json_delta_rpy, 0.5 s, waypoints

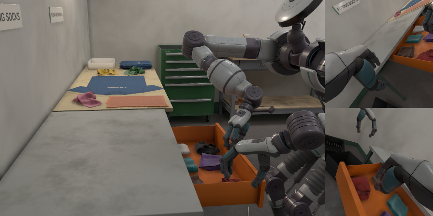R 469 166 840, 21 17 -96, 76 59 26, 18, tips 21 39 153, 30 78 155, 6 78 155. L 573 507 898, 16 -12 -98, -80 57 -20, 64, tips 21 -16 153, 30 -100 155, 6 -100 155. Base. Camera 940 1321 1394, -13 -94 -30, -99 13 1

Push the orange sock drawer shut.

{"right": {"position": {"x": -4.9, "y": 0.0, "z": 2.8}, "rotation": {"roll": 0.0, "pitch": -0.6, "yaw": -0.5}, "thumb": {"thumb_x": 0.0, "thumb_y": 0.0, "thumb_z": 0.1}, "index": {"index_x": 0.0, "index_y": 0.1, "index_z": -0.2}, "middle": {"middle_x": 0.0, "middle_y": -0.2, "middle_z": -0.7}}, "left": {"position": {"x": -5.3, "y": 0.2, "z": 3.9}, "rotation": {"roll": 0.0, "pitch": -0.5, "yaw": 0.0}, "grip": 0.54, "thumb": {"thumb_x": 0.1, "thumb_y": 0.2, "thumb_z": 0.0}, "index": {"index_x": 0.0, "index_y": 0.1, "index_z": 0.0}}, "base": {"forward": -104.5, "left": 0.0, "turn_left": 0.0}}
